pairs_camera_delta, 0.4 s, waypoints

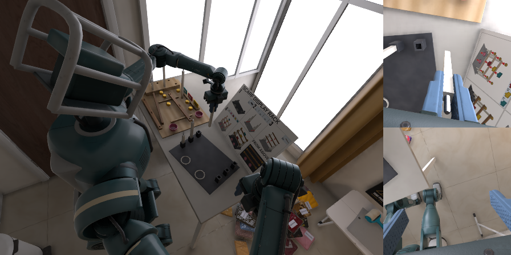R 162 239 531, -8 68 73, 34 71 -62, 110. L 113 -95 1006, -7 67 74, 91 -26 33, 11. Base. Camera 869, 8 -67 -74

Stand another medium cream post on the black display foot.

R: position x=+0 y=+0 z=+0 | L: position x=+43 y=+112 z=-103 rotation rx=+0.4 ry=-6.6 rz=-6.9 grip=-11 | base forward=+0 left=+0 turn_left=+0.0
